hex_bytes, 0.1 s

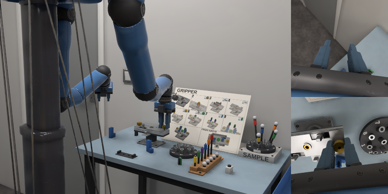R 101 443 1608, 1 100 1, 86 -1 -51, 24. L -224 342 1794, -8 71 70, 99 0 11, 39. Base. Camera 549, 0 18 98, 100 -1 0

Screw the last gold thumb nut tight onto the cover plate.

80480181180A7FF956DD7800800800800800800957800800800
